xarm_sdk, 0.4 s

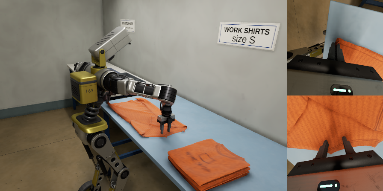R 352 -318 14, 0 0 -100, 99 -13 0, 45. L 261 327 35, -24 3 -97, 96 -12 -24, 3. Base. Camera -541 -1208 724, 58 74 -34, 79 -61 2
right.set_servo_cartesian([352.0, -317.7, 14.3, -180.0, 0.2, 82.8])
right.set_gripper_position(351)
left.set_servo_cartesian([260.7, 327.4, 35.4, -165.8, 0.1, 83.0])
left.set_gripper_position(20)
base.move(0.0, 0.0, 0.0)

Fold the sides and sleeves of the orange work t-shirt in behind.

right.set_servo_cartesian([350.5, -314.3, 27.8, -180.1, 0.3, 84.0])
right.set_gripper_position(274)
left.set_servo_cartesian([260.8, 327.5, 35.4, -165.7, 0.0, 83.0])
left.set_gripper_position(0)
